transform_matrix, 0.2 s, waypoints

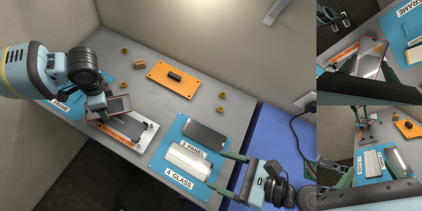R 460 -10 105, -22 79 -57, 97 26 -1, 88. L 355 388 78, 0 -1 -100, 50 86 -1, 72. Base. Camera 276 80 624, 35 30 -89, 70 -71 4
right matrix: -0.144 0.965 -0.218 0.460 0.553 0.262 0.791 -0.010 0.820 -0.006 -0.572 0.105; gripper: 0.088
left matrix: -0.864 0.504 0.002 0.355 0.504 0.864 -0.007 0.388 -0.005 -0.005 -1.000 0.078; gripper: 0.072
base: 0.000 0.000 0.000

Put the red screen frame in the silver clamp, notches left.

right matrix: -0.145 0.965 -0.218 0.459 0.553 0.262 0.791 -0.010 0.821 -0.006 -0.571 0.105
left matrix: -0.598 0.801 0.007 0.363 0.801 0.598 -0.009 0.359 -0.011 0.000 -1.000 0.080; gripper: 0.066
